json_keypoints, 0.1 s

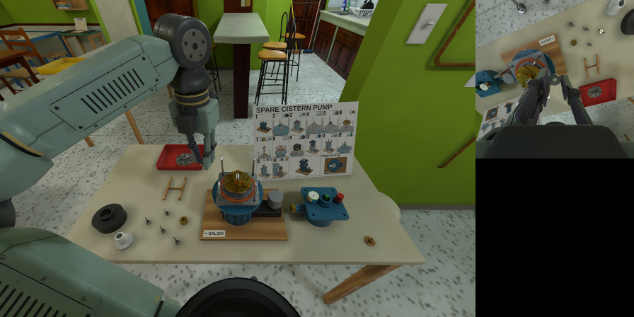R 575 87 285, 0 0 -100, 33 94 0, 22. Base. Head 0 43. Camera 239 0 594, 73 0 -68, 0 -100 0
{"arm": {"points": [574.6, 87.0, 404.7, 567.7, 67.4, 284.6, 581.6, 107.4, 284.7]}, "base": [0.0, 0.0, 0.000], "head": [0.001, 0.751]}

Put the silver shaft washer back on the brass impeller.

{"arm": {"points": [580.5, 49.0, 409.7, 566.3, 34.8, 289.6, 595.1, 64.0, 289.7]}, "base": [0.2, 0.0, 0.000]}
